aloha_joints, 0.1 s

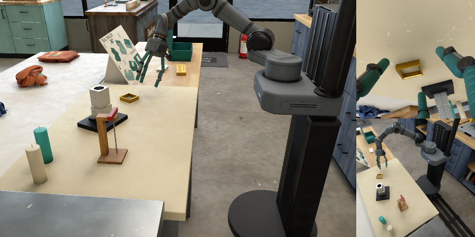R joints 62 -43 49 77 23 62 -146, 645 -149 71, 28 45 -85, -96 12 -26, 96. Torso joints 731. Base. Camera 374 1202 566, 8 -89 -45, -100 -8 0
[1.074, -0.751, 0.859, 1.339, 0.406, 1.084, -2.555, 0.75, 0.731, 0.000, 0.000, 0.000]

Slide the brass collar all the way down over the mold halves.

[1.031, -0.731, 0.869, 1.297, 0.390, 1.098, -2.518, 0.75, 0.731, 0.000, 0.000, 0.000]
